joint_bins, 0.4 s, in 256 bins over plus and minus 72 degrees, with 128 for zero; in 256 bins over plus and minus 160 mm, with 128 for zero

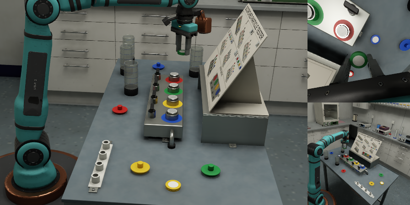R joints -52 4 90 1 86 -22, 454 507 162, -1 1 -100, -96 27 1, 43. Base. Camera 1331 -956 753, -51 74 -44, 81 58 2

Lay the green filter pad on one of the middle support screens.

143 121 138 128 125 104 77 128 128 128
